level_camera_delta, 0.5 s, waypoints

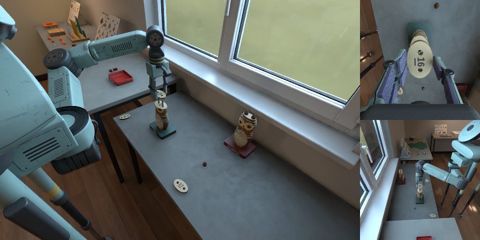R -92 455 719, 0 100 0, 79 0 61, 48. Base. Camera 697, 1 66 75, 100 -1 0

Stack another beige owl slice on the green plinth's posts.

R502525498500500500491 B500500500
